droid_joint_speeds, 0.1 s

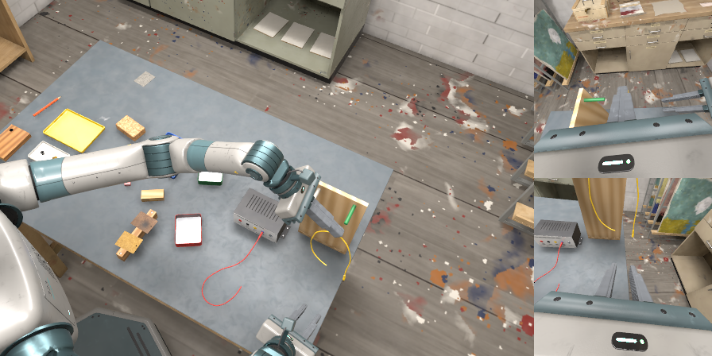R joints 18 41 6 130 -128 87 8, 610 -354 157, 74 27 -62, 35 -94 0, 30. L joints 80 -8 -48 73 -126 77 10, 732 -261 333, 41 -64 -65, -84 -55 1, 0. Torso joints 706. Base. Camera 283 -553 1323, 33 43 -84, 83 -55 5

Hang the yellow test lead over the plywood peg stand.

[0.00, 0.00, 0.00, 0.00, 0.00, 0.00, 0.00, 0.77, 0.00, 0.00, 0.00, 0.00, 0.00, 0.00, 0.00, 1.00, 0.000, 0.000, 0.000, 0.00]
